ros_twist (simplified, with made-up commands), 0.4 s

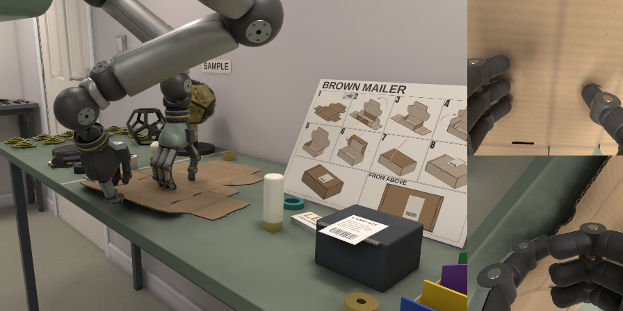R 266 -12 32, 46 23 -86, 60 63 49, 0, tips 0 -1 145, 23 11 109, 0 11 109, -23 11 109. L 460 12 20, -1 0 -100, 100 0 -1, 65, tips 0 43 145, 23 -39 146, 0 -39 146, -23 -39 146. Base. Camera -219 -758 322, 74 64 -23, 65 -76 0

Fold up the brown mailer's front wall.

right_twist: {linear: {x: 0.021, y: 0.002, z: 0.037}, angular: {x: 0.00, y: 0.07, z: -0.01}}
right_gripper: {position: 0.000}
right_thumb: {thumb_x: 0.000, thumb_y: 0.000, thumb_z: 0.000}
right_index: {index_x: 0.000, index_y: 0.000, index_z: 0.000}
right_middle: {middle_x: 0.000, middle_y: 0.000, middle_z: 0.000}
right_ring: {ring_x: 0.000, ring_y: 0.000, ring_z: 0.000}
left_twist: {linear: {x: 0.000, y: -0.001, z: 0.000}, angular: {x: 0.00, y: 0.00, z: 0.00}}
left_gripper: {position: 0.062}
left_thumb: {thumb_x: 0.000, thumb_y: 0.000, thumb_z: 0.000}
left_index: {index_x: 0.000, index_y: 0.000, index_z: 0.000}
left_middle: {middle_x: 0.000, middle_y: 0.000, middle_z: 0.000}
left_ring: {ring_x: 0.000, ring_y: 0.000, ring_z: 0.000}
cmd_vel: {linear: {x: 0.000, y: 0.000}, angular: {z: 0.000}}
